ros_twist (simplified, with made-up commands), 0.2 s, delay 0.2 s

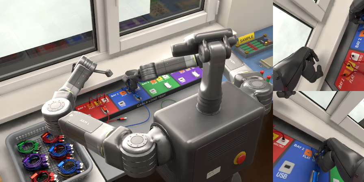R 621 -89 39, 12 10 -99, 99 -10 11, 0, tips 16 44 101, 19 58 110, 7 45 62, -10 43 56, -22 42 51. L 686 122 120, 20 23 -95, -87 49 -7, 5, tips 17 -32 106, 18 -61 108, 7 -43 74, -10 -40 66, -21 -39 59. Base. Camera -482 551 1160, 64 -39 -67, -52 -85 0

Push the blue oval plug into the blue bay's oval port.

right_twist: {linear: {x: 0.004, y: 0.004, z: 0.015}, angular: {x: 0.00, y: 0.00, z: 0.00}}
right_gripper: {position: 0.000}
right_thumb: {thumb_x: -0.006, thumb_y: -0.012, thumb_z: 0.011}
right_index: {index_x: -0.003, index_y: 0.008, index_z: 0.013}
right_middle: {middle_x: 0.000, middle_y: 0.000, middle_z: 0.000}
right_ring: {ring_x: 0.000, ring_y: 0.000, ring_z: 0.000}
right_little: {little_x: 0.000, little_y: 0.000, little_z: 0.000}
left_twist: {linear: {x: 0.000, y: 0.000, z: 0.000}, angular: {x: 0.00, y: 0.00, z: 0.00}}
left_gripper: {position: 0.005}
left_thumb: {thumb_x: 0.000, thumb_y: 0.000, thumb_z: 0.000}
left_index: {index_x: 0.000, index_y: 0.000, index_z: 0.000}
left_middle: {middle_x: 0.000, middle_y: 0.000, middle_z: 0.000}
left_ring: {ring_x: 0.000, ring_y: 0.000, ring_z: 0.000}
left_little: {little_x: 0.000, little_y: 0.000, little_z: 0.000}
cmd_vel: {linear: {x: 0.000, y: 0.000}, angular: {z: 0.00}}
